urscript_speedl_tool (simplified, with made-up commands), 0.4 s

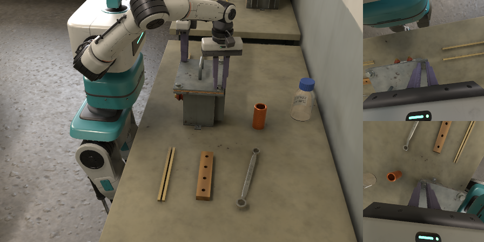R 130 697 1174, 1 100 0, -100 1 -4, 19. L 9 698 1386, 0 100 0, 14 0 99, 16. Base. Camera 1784, 0 59 81, 100 0 0

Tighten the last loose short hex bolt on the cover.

right: speedl(in_tool([0.000, 0.000, 0.000, 0.00, 0.00, 0.00]), a=5)
right: rq_move(254)
left: speedl(in_tool([0.001, 0.001, 0.000, 0.01, 0.00, 1.66]), a=5)
left: rq_move(254)
set_base([0.000, 0.000, 0.000])
